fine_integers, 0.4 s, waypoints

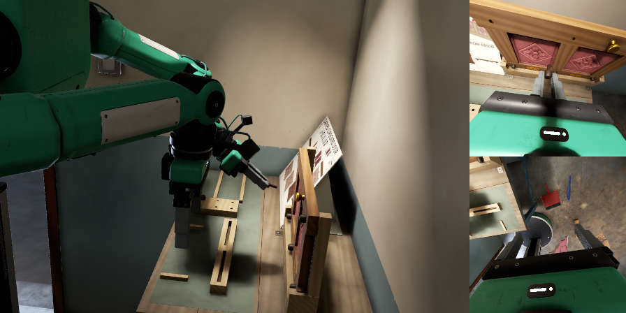R 480 -300 1138, 0 0 -100, 0 -100 0, 110. L 602 135 1032, 78 -1 -62, -1 -100 0, 15. Base. Camera 585 -981 1519, -5 93 -35, 99 8 7
47987,-30001,113836,-31414,7,33,11000,60171,13489,103227,28243,-59,13607,1485,0,0,0

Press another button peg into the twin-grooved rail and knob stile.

47994,-30042,113818,-31410,6,36,11000,64220,9177,105314,26605,-80,16621,0,20,-2,-2
